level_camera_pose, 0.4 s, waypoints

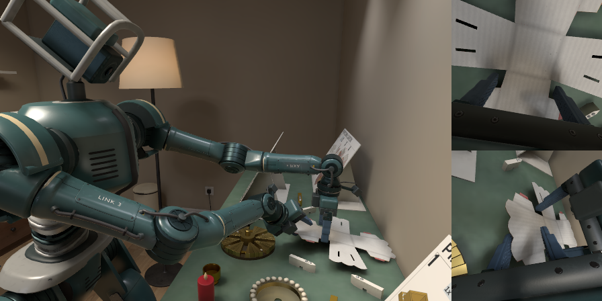R 227 433 827, 66 56 50, 71 -68 -17, 48. L 299 446 832, -5 100 2, -24 1 -97, 96. Base. Camera 1291, 0 22 98, 100 1 0
R557608457566556550571432483048 L575611458495600502476501403096 B500500500

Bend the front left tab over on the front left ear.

R557605457568554549568429483016 L575608458496600502476501403096
